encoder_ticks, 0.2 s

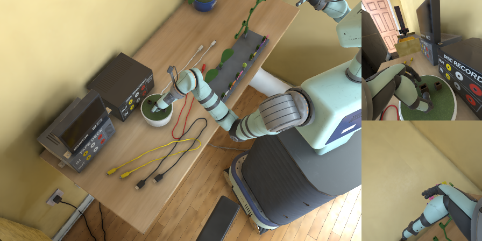R joints 23 40 -7 120 -101 27 -132, 489 -128 325, 7 99 12, 98 -9 19, 81, tips 13 -10 103, 18 89 104, 3 90 105. L joints 22 3 33 117 -4 -119 127, 396 521 92, 46 29 -84, 54 -84 0, 19, tips 14 -17 91, 14 -60 90, 5 -37 62. Torso joints 243. Base. Camera -211 701 1182, 41 -20 -89, -44 -90 0
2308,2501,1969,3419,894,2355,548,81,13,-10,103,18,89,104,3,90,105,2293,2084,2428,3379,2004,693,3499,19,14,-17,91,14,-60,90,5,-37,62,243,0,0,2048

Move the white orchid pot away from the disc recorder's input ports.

2308,2501,1969,3418,895,2355,548,81,13,-10,103,18,89,104,3,90,105,2288,2084,2426,3375,2003,701,3501,18,13,-17,90,13,-61,92,5,-37,62,243,0,0,2048
